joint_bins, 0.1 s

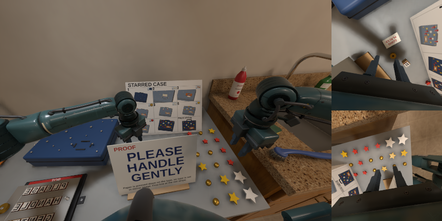R joints 93 80 -86 137 -85 94 -33, 303 -291 194, 0 0 -100, -100 1 0, 35. L joints 79 26 -87 98 81 -90 -65, 444 68 110, -1 0 -100, 69 -73 -1, 41. Torso joints 397. Base. Camera 114 -14 537, 77 -12 -62, -16 -99 0

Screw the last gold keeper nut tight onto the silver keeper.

128 128 128 128 128 128 128 80 123 122 126 121 122 133 136 95 128 128 128 128
